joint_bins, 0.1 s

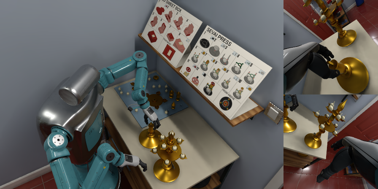R joints 67 45 -30 129 66 -103 35, 461 -194 248, 0 0 -100, 90 43 0, 96, tips 15 -12 123, 21 106 124, 4 106 125. L joints 115 56 -110 136 54 -63 71, 450 168 152, 1 0 -100, -95 32 -1, 45, tips 16 -17 124, 24 -77 126, 6 -76 125. Torso joints 243. Base. Camera 697 -719 1347, -23 67 -71, 95 32 -1

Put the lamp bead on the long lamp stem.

128 128 128 128 128 128 128 255 128 128 128 128 128 128 128 128 128 134 129 132 129 137 124 126 142 128 131 128 128 124 128 128 124 128 128 128 128 128
